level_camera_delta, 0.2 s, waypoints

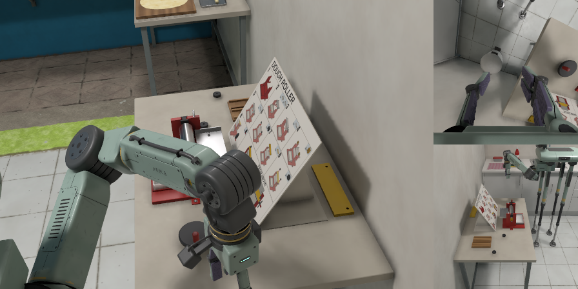R -8 664 452, 0 100 2, -47 -2 88, 62. Base. Camera 889, -3 62 78, 100 5 0

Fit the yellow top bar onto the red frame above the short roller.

R536511531508533501500 B500500500
